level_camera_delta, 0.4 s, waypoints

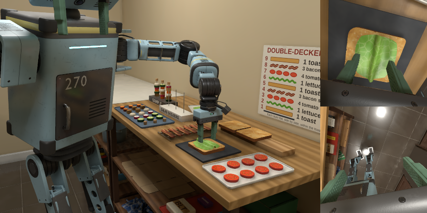R -169 -11 647, 0 100 0, -54 0 -84, 110. L 187 404 1043, 0 100 0, -87 0 -49, 53. Base. Camera 457, 0 25 97, 100 0 0

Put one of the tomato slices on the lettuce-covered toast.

R500500500 L513485473500500500500 B500500500
